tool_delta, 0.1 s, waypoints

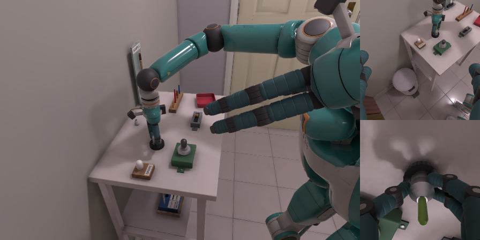R -110 542 652, 0 100 1, -27 -1 96, 22, tips 0 -20 145, 12 17 146, -12 21 147. L 98 160 262, -53 61 59, 79 10 60, 126, tips 0 75 145, 12 -74 147, -12 -74 147. Base. Camera 584, -2 58 81, 100 4 0

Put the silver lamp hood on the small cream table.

R500500501500500500485t500512496i500494498m500488496 L500500500500500500500 B500500500
